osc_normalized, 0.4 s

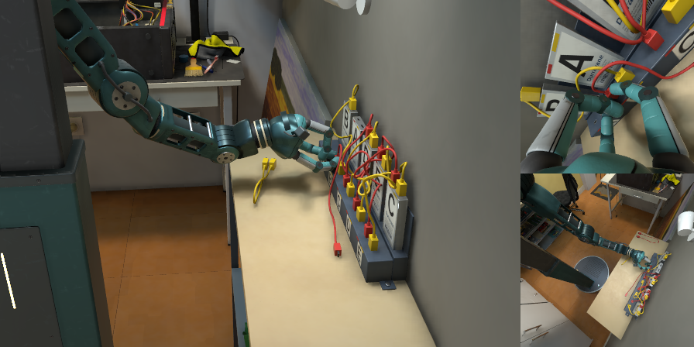R 229 -576 71, -1 -90 -43, 1 43 -90, 12, tips 0 15 119, 12 7 149, -13 7 149. Base. Camera -957 -283 688, 87 -10 -48, -11 -99 0

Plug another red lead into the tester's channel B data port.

[0.000, 0.000, 0.000, 0.000, 0.000, 0.000, 0.62, 0.000, 0.000, 0.000, 0.197, 0.111, 0.071, -0.200, 0.112, 0.070, 0.000, 0.000, 0.000]
